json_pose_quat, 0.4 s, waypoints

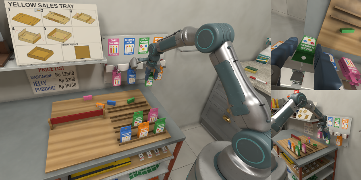R 740 -24 963, 25 -4 -97, 17 99 1, 54. Base. Camera -17 554 1507, 69 -44 -57, -49 -87 7
{"arm": {"position": [0.740, -0.024, 0.963], "rotation": [0.126, 0.083, 0.989, -0.008], "gripper": 0.054}, "base": [0.000, 0.000, 0.000]}

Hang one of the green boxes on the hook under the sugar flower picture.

{"arm": {"position": [0.780, -0.032, 0.963], "rotation": [0.145, 0.075, 0.987, -0.006], "gripper": 0.053}}
